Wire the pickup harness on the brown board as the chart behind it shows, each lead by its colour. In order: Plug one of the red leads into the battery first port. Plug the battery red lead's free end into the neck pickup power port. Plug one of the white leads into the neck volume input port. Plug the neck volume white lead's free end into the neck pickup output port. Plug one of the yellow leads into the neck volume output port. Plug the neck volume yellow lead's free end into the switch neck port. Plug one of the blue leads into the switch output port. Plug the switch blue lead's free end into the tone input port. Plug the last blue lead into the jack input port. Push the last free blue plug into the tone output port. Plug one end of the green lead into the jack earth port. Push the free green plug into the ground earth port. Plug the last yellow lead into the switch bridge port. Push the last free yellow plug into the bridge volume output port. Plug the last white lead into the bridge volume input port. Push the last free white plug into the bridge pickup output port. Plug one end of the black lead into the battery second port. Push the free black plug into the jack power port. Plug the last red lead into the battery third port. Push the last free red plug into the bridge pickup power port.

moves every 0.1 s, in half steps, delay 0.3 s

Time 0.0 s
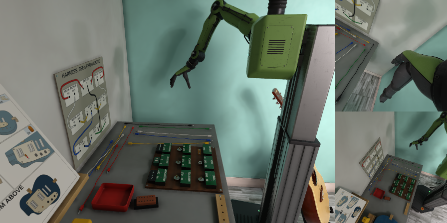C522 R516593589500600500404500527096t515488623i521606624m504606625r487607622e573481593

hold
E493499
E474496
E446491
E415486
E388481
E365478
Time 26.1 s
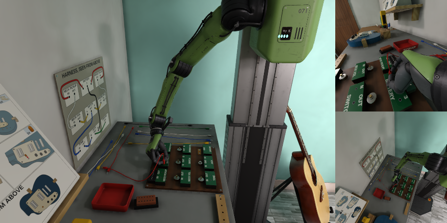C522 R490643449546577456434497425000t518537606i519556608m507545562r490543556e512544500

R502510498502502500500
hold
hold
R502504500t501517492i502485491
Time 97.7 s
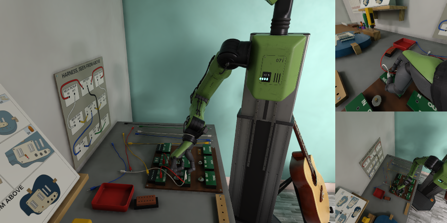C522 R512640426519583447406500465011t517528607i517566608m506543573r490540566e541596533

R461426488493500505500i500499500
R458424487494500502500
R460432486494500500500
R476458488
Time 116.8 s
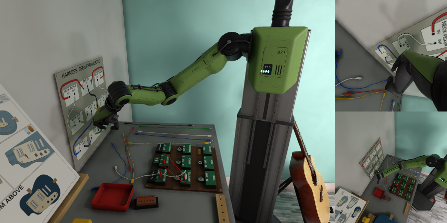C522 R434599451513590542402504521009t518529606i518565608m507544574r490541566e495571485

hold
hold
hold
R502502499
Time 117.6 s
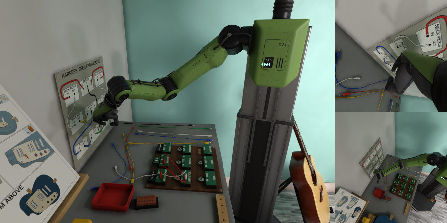C522 R435598450511591541402503519009t518529606i518565608m507544574r490541566e496568485

R538572461480482508500
R540570460477482507500
R544568460474484506500
R548566463474486504500
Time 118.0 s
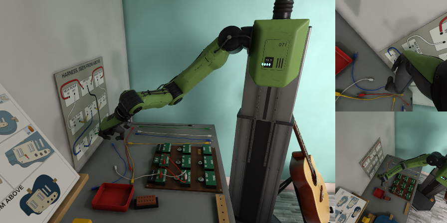C522 R441611443502595532400499508009t518529606i518565608m507544574r490541566e501574488

R547560468473486502500
R544552471475488502500
R540540477478492500500
R532530483482494499500
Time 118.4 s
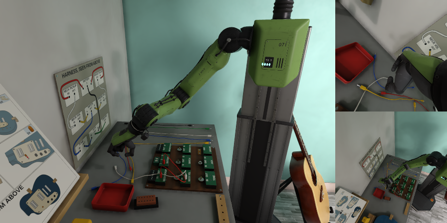C522 R451627434495599511400496496009t518529606i518565608m507544574r490541566e512582497

R520518490489496500500
hold
hold
hold
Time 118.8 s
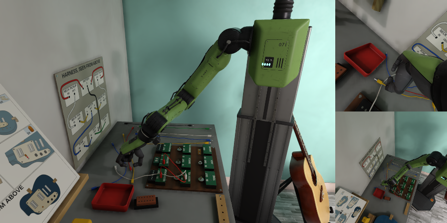C522 R458634430495600498400495491009t518529606i518565608m507544574r490541566e517585500

R499518498497502497500
R499536498494504496500
R500546500493506494500
R501548502493506494500
R503544501494504496500
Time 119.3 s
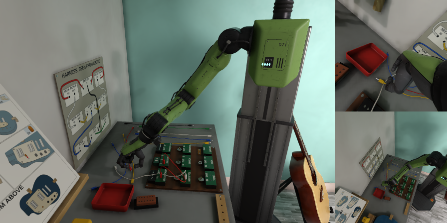C522 R458636430496600496400496492009t518529606i518565608m507544574r490541566e518585501

R502538499494502496500
R500530500495502498500
R500522500496500500500
R500514500
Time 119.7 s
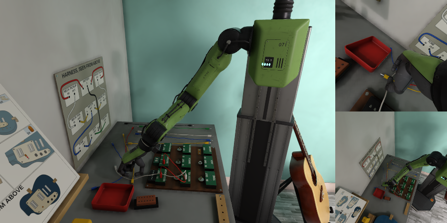C522 R458646430500600492400500496009t518529606i518565608m507544574r490541566e520587499

R501510502498500501500
R500506500
R500502500500500500500
hold
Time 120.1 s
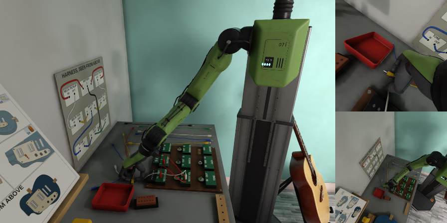C522 R459651429501599489400501496009t518529606i518565608m507544574r490541566e522588498

hold
hold
Rt500503500i500496500
Rt500504500i501495500
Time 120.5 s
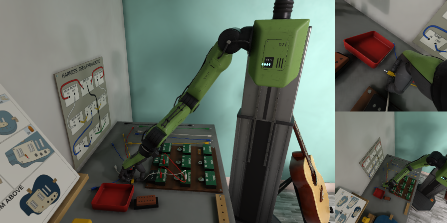C522 R459652429502599488400501496009t518529606i518565608m507544574r490541566e522588498

Rt500504500i501495500
Rt500503500i501495500
Ri500495500
Rt500502500i500495500
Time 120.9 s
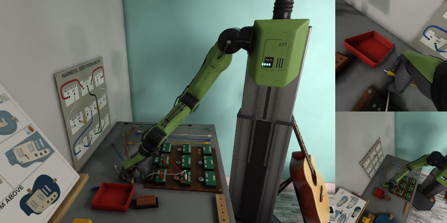C522 R459652429502599488400501496006t518532606i518562608m507544574r490541566e522588498

Rt500503500i499500500
Rt500500499i500498499
Rt500503498i501495498m500500498r500500498
Rt500505497i501493497m500500497r500500497
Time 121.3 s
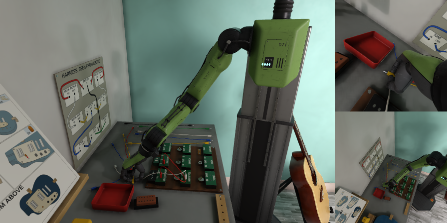C522 R458652429502599488400501496001t518534607i518556608m507544574r490541566e522588498

Rm500500497r500500497
Rt501505498i501494497m500500497r500500497
Rm500500497r500500497
R500494500m500500497r500500497
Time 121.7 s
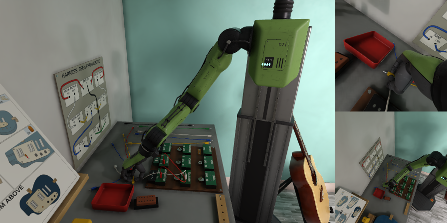C522 R458652429502599488400501496000t517535606i519555608m507544572r490541564e522588498

R500486500503500501500m500500497r500501497
R500480500
R500476500503500501500t500506497m500500497r500501497
R500470500505500502500
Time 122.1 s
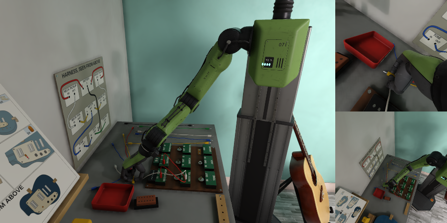C522 R458651429501599488400501496000t518535606i519555608m507544568r490541560e521588499

R502466499507500501500m500500497r500501498
R502464499507502501500
R500466500507502501500
R499478498m500501499
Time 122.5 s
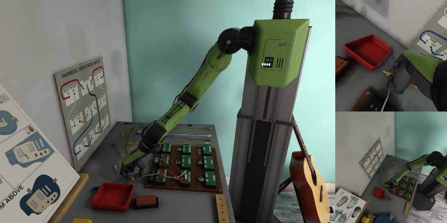C522 R458646430500600491400500496000t517535606i519555608m507544565r490542557e520587499

hold
hold
hold
hold
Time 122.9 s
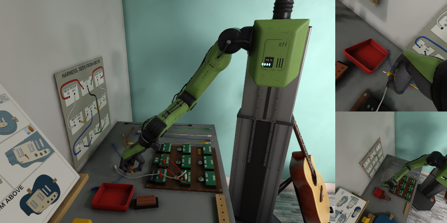C522 R458640430499600495400499497000t517535606i519555608m507544563r490543556e519586499

hold
R501472502501500504500
R497450503501498508500
R488470513497488514500
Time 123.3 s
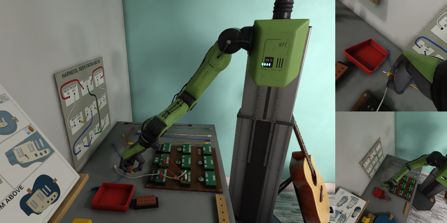C522 R458640430499600495400499497000t517535606i519555608m507545562r490543556e519586499

R480502525492476516500
R478514531492470516500
R480512532492468516500
R485510532493468514500
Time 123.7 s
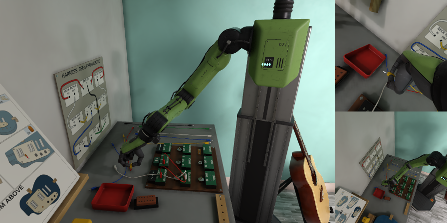C522 R457633431493600495401493493000t517535606i519555608m507545562r490543556e516584503

R488510535494468511500
R491508536495466509500
R493504535494464507500
R497502536495464504500
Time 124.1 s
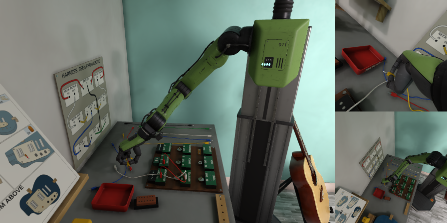C522 R452636438484598486407480470000t517535606i519555608m507545562r490543556e514576517

R500500537499466503500
R502498538500466500500
R503496540499464498500
R506494541500464496500
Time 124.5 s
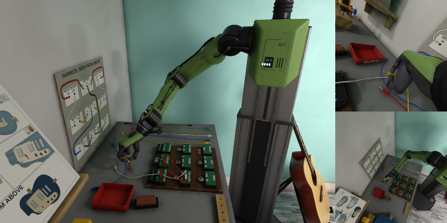C522 R451637445484596478419474447000t517535606i519555608m507545562r490543556e509564528

R508492542501466493500
R509490544503466492500
R511486543504466490500
R512484545506466489500
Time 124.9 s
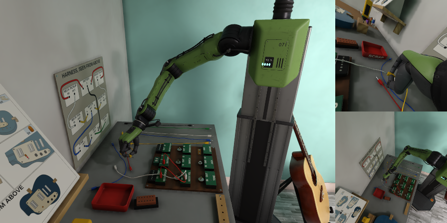C522 R451636454491596475436475428000t517535606i519555608m507545562r490543556e503552532

R512482547507466486500
R512480547508468484500
R514478546508470484500
R516478545508472484500
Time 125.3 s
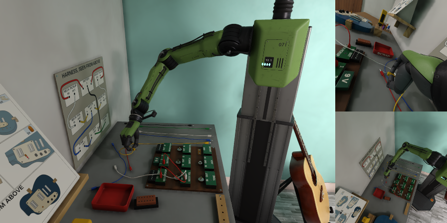C522 R454634464504597477455482413000t517535606i519555608m507545562r490543556e497540531

R515476543510474483500
R513478538509478485500
R509482529508482488500
R506490515
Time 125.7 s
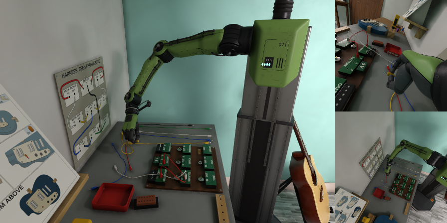C522 R458629474520597486475491404000t517535606i519555608m507545562r490543556e492530527

hold
hold
hold
hold
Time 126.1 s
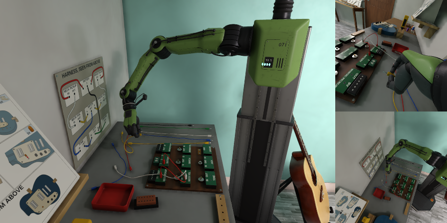C522 R460626481529595494487498401000t517535606i519555608m507545562r490543556e489525523

hold
R500506500e499506498
R500520500e499520498
R500536500e500534500
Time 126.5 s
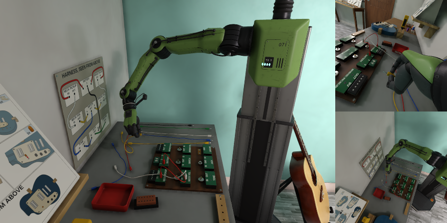C522 R460626481530595494487498401000t517535606i519555608m507545562r490543556e489525523

R500548500e500542500
R500548500e500544500
R500538500e499542498
R497524499e499526496
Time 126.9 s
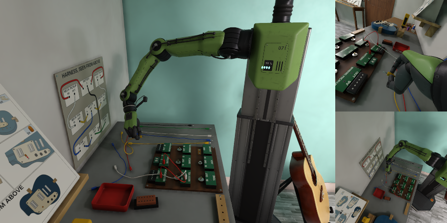C522 R460630481529595495487498401000t517535606i519555608m507545562r490543556e489530523

R499508498
hold
hold
hold
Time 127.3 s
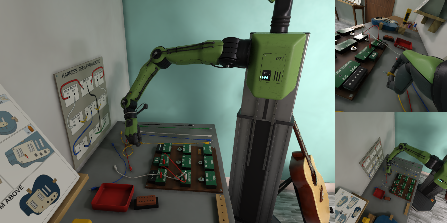C522 R460638481530595495487498401000t517535606i519555608m507545562r490543556e489538523

hold
R500514500501500508500
R500530500503500518500
R502538499505502524500
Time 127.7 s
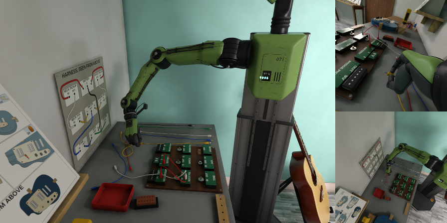C522 R460638481530595494487498401000t517535606i519555608m507545562r490543556e489538523

R503538501503502524500
R500532500503502523500
R500526500504502520500
R500520500503500514500
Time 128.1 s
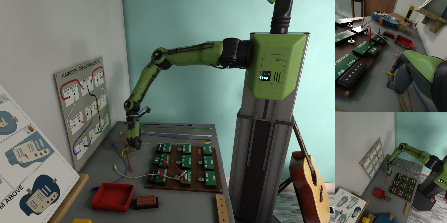C522 R460644481519598497487499401000t517535606i519555608m507545562r490543556e490540525

R502512499502500510500
R502506499
hold
hold
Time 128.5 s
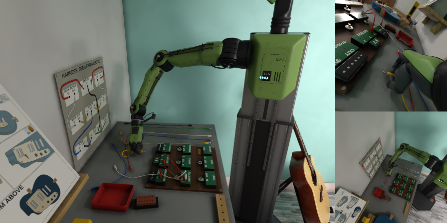C522 R459650481504600499486499401000t517535606i519555608m507545562r490543556e492543528

R499500498500500500500
hold
R500500500
Rt501503499i501496498
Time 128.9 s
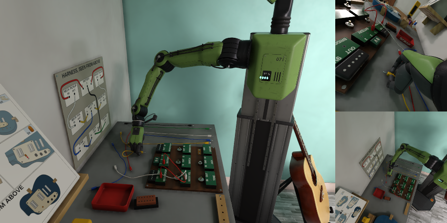C522 R459651481502600499486499401000t517535606i519555608m507545562r490543556e493543529

Rt500501500i500499500
Rt500499500i500501500
Rt500497500i500503500
Rt500496501i500504499
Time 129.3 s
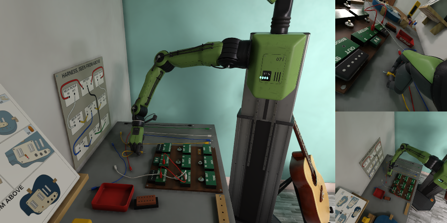C522 R459651481502600499486499401000t517535606i519555608m507545562r490543556e493543529

Rt500494500i499508499m500500502r500499502
Rt500496500m500499506r500499505
Rt500499499m500498507r500498506
Rm499499507r500499506
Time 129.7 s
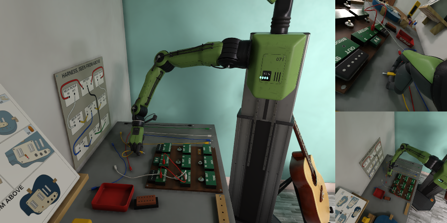C522 R459651481502600499486499401007t517530607i518560608m507545563r490542556e493543529

Rm499500506r500499505
R497494499499500496500
R497482499497498486500
R497468499497498476500r500500501
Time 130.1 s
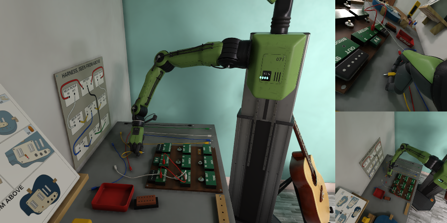C522 R459651481502600499486499401009t517529606i518565608m506543572r490540564e493543529

R497460499495498472500
R500456500494498470500
R502454499495498472500m500500501
R500456500497498476500
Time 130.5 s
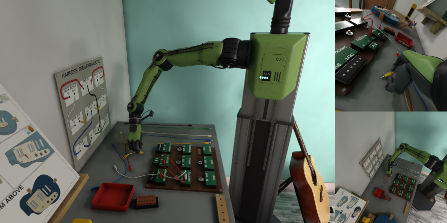C522 R459646481514599497486499401009t517529606i518565608m506543574r490540566e491541527

R501462502498498479500
R503472501498498486500
R503486501499500492500
hold
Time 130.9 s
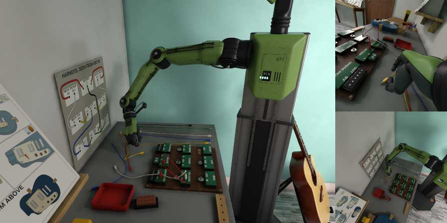C522 R460635481535593494488498401009t517529606i518565608m506543574r490540566e488538522

hold
hold
hold
hold
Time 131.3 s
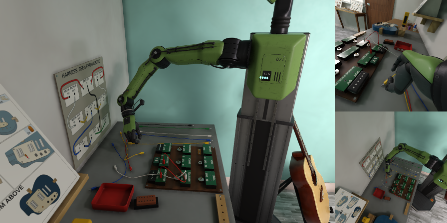C522 R460633481538592493488498401009t517529606i518565608m506543574r490540566e488537522

hold
hold
hold
hold
